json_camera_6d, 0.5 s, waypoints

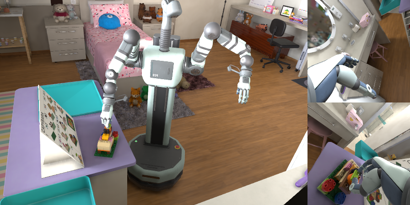R -238 125 1260, -6 86 50, -11 50 -86, 11, tips 14 22 91, 14 55 92, 6 37 53, -9 36 47. L 476 -30 1320, -7 84 53, 14 -52 84, 81, tips 13 10 103, 18 -89 104, 3 -90 105, -11 -90 102. Base. Camera 1688, 6 -84 -53
{"right": {"position": [-0.238, 0.125, 1.260], "rotation": [0.992, 0.110, -0.061, -0.108, 0.495, -0.862], "gripper": 0.011, "thumb": [0.014, 0.022, 0.091], "index": [0.014, 0.055, 0.092], "middle": [0.006, 0.037, 0.053], "ring": [-0.009, 0.036, 0.047]}, "left": {"position": [0.476, -0.030, 1.320], "rotation": [-0.989, -0.127, 0.080, 0.136, -0.522, 0.842], "gripper": 0.081, "thumb": [0.013, 0.010, 0.103], "index": [0.018, -0.089, 0.104], "middle": [0.003, -0.090, 0.105], "ring": [-0.011, -0.090, 0.102]}, "base": [0.000, 0.000, 0.000]}

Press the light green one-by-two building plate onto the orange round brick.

{"right": {"position": [-0.238, 0.133, 1.264], "rotation": [0.992, 0.115, -0.058, -0.108, 0.501, -0.859], "gripper": 0.000, "thumb": [0.014, 0.026, 0.089], "index": [0.015, 0.050, 0.089], "middle": [0.006, 0.037, 0.053], "ring": [-0.009, 0.036, 0.047]}, "left": {"position": [0.476, -0.029, 1.320], "rotation": [-0.989, -0.127, 0.081, 0.136, -0.523, 0.842], "gripper": 0.081, "thumb": [0.013, 0.010, 0.103], "index": [0.018, -0.089, 0.104], "middle": [0.003, -0.090, 0.105], "ring": [-0.011, -0.090, 0.102]}, "base": [0.000, 0.000, 0.000]}
